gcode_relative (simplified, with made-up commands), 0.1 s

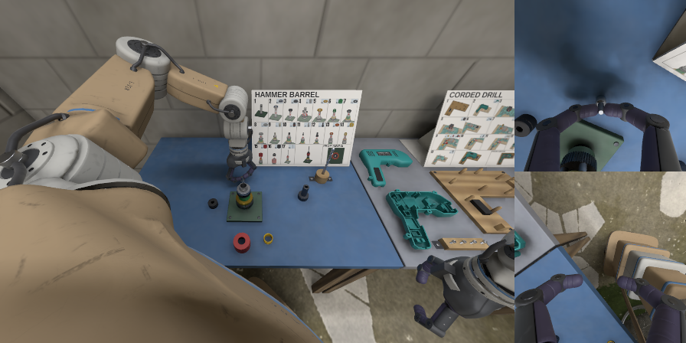R 342 -157 100, 0 0 -100, -99 -12 0, 46, tips 0 -32 130, 0 31 131. L 352 390 22, 0 0 -100, 95 -31 0, 6, tips 0 12 130, 0 -10 130. Base. Head 43 48. Camera 78 55 541, 49 46 -74, 68 -74 0

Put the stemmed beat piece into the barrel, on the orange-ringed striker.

T1 G91 G1 X0.0 Y0.0 Z0.0 A0.0 B0.0 C0.0 S45.6
T2 G91 G1 X-1.9 Y-0.4 Z5.0 A0.0 B0.0 C0.0 S0.0
T2 M100 (index) 0.0 1.5 -0.5
